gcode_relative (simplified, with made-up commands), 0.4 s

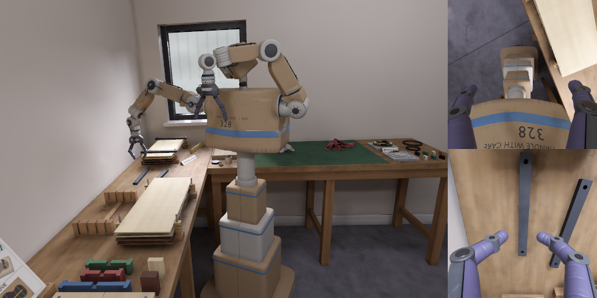R 64 -722 137, 0 0 -100, -39 92 0, 40, tips 0 -29 146, 0 28 147. L 279 -51 465, 0 0 -100, 0 -100 0, 126, tips 0 75 146, 0 -74 147. Base. Camera 1358 563 688, -85 -44 -29, -44 89 -5

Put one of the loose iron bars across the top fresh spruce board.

T1 G91 G1 X-2.8 Y2.1 Z-59.1 A-0.1 B-0.1 C0.5 S32.6
T1 M100 (thumb) 0.0 4.1 0.0
T1 M100 (index) 0.0 -6.2 -0.9
T2 G91 G1 X0.1 Y-0.4 Z-0.1
